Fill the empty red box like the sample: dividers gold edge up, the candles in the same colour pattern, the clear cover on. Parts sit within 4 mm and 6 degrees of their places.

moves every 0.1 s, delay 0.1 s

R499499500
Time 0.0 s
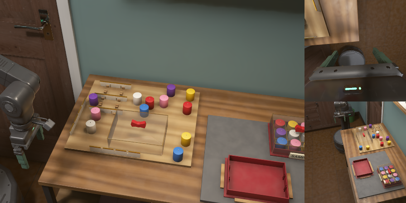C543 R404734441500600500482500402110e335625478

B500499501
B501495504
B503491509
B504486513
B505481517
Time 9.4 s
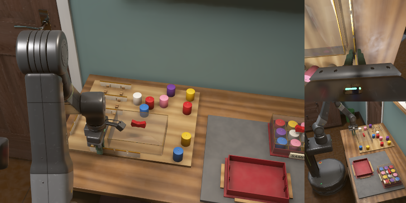C543 R453762465500600500482500402013e437623422

R500499499500500501487
R500499499
hold
hold
hold
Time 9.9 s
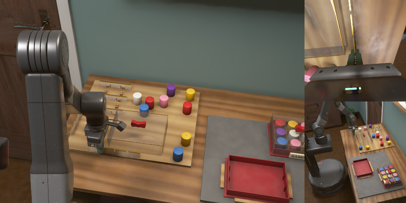C543 R453762465500600500482500402002e437622422

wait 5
R500499499
hold
hold
R500493499
R500484499
R502472498
R507464497
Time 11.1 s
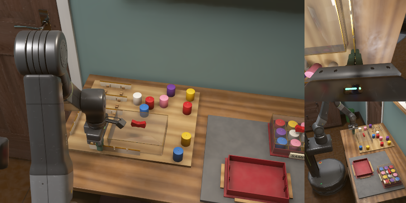C543 R453755465500600500482500402002e437619416

R520467493
R534475488
R545485485
R550494484500500499500
R551499484
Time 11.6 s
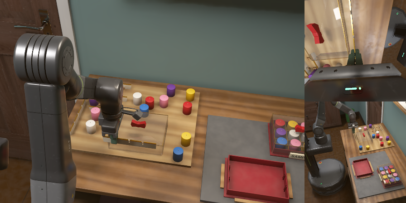C543 R473743459499600500482500402002e445614405

R551500484
R551500483
R551501483
R551501484
R551501484
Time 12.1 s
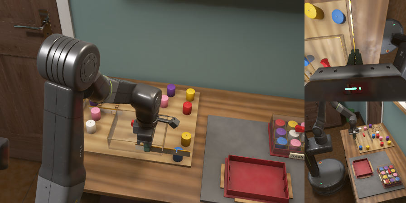C543 R504743449499600500482500402002e458616404

R551501484
R551500483500501499500
R551500483
R550500484
R550500484
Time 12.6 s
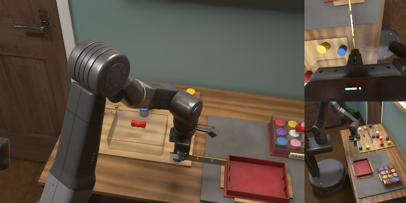C543 R530743441500600500481500402002e473621405

R550500484
R550500483
R550500483
R549501484
R547501485
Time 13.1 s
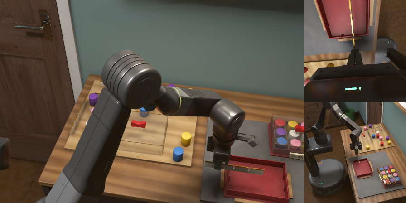C543 R561744431500600500481500402002e490629404

R540503487
R531505490500501500500
R519506494
R509506496
R503503498
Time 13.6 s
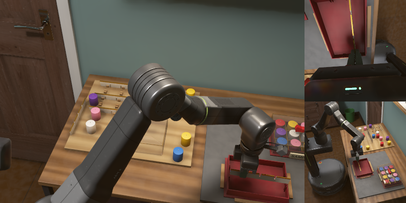C543 R573747427499600500480500402002e501636403

hold
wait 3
R498499500
hold
R498499500
hold
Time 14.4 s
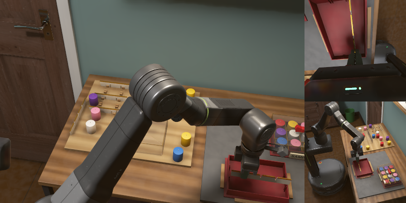C543 R573748427500600500480500402002e501636403

hold
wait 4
R499503502
R500507504500499499500
R500510505
R500511504500499500500
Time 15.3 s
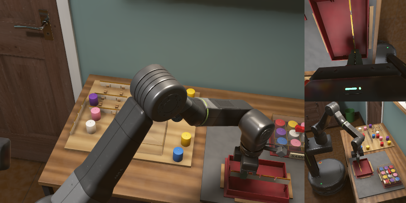C543 R574751429500600500481500402002e502638405

R499512503
R499513501
R499513499
R499513499
R499511499
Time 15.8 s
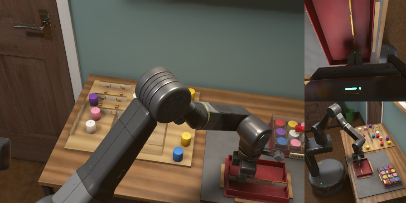C543 R574758429500600500482500402002e505641407

R499508500
R499504500
hold
R499500499
hold
R499500499500500500514
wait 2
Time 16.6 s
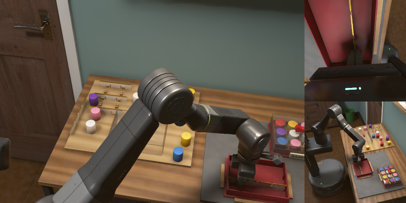C543 R574760429500600500482500402002e506642408

hold
hold
hold
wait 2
R499492500
R499484500
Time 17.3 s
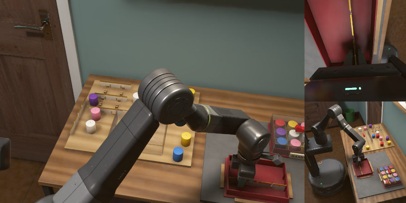C543 R574760429500600500482500402016e505642407

R498471500
R495462501500499500500
R484463507500495500500
R472470514500491500497
R461480520500488500500
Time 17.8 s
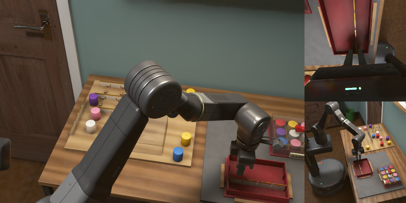C543 R567742433500600500489500401016e495632405

R455490523500487500500
R453496524500486500500
R452497524500485500500
R452498525500486500500
R452498525500486500500
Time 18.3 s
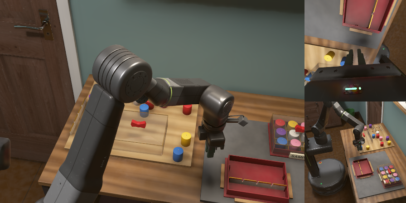C543 R541740447501600500516500401013e479624408

R452498524500485501500
R452498524500485501500
R452498524501486500500
R452498524501486500500
R452498524500486501500
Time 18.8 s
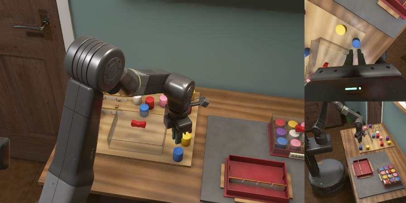C543 R513739462501600500545500411013e465620411

R452498525500486501500
R452499524500485500500
R452499524500485500500
R453498524501486501500
R453497525501486501500
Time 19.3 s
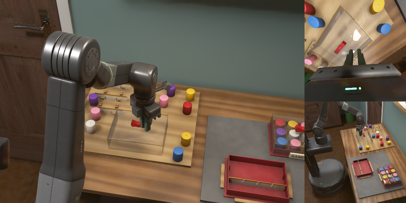C543 R489738475500600500566500425013e452620414

R453498525500486500500
R452499524500486500500
R453498523500485501500
R453498524500485501500
R453499524501486500500
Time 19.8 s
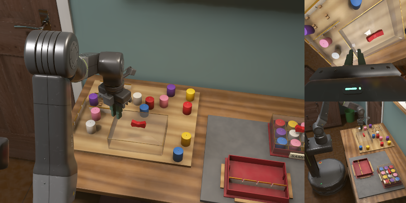C543 R462738489500600499585499447013e441621420

R453498524501486500500
R453498524500486501500
R453500524500486501500
R455505523500486501500
R458510521501487500500
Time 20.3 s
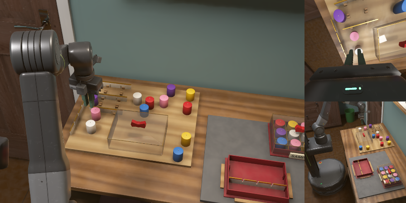C543 R436738502500600499596500471013e429626427

R469518516501490500500
R481522509500494501500
R491518504500497501500
R497512501
R500505499
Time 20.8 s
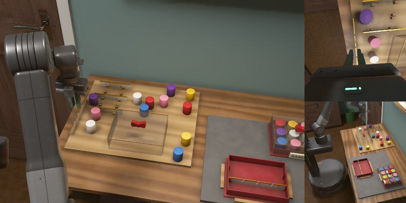C543 R426748508500600500598500482013e424632435

R501501499
hold
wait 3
R502499498
hold
hold
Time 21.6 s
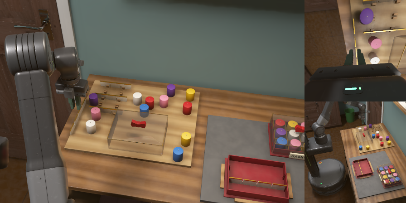C543 R427748508500600500598500482013e424632435

hold
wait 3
R501504499
R501509499
R501516499
R501521500
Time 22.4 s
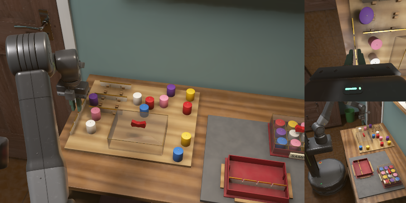C543 R427753508500600500598500482013e424634437

R501520500
R500516499
R500511498
R500507499
R501503499
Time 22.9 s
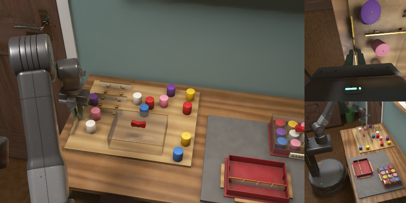C543 R427761508500600500598500482013e423638441

hold
R500499499500500500487
hold
hold
hold
hold
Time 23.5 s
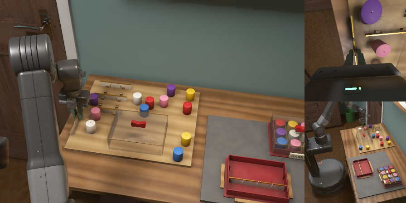C543 R427761508500600500598500482002e423638441

hold
hold
hold
R501493499
R501484499
R500469499
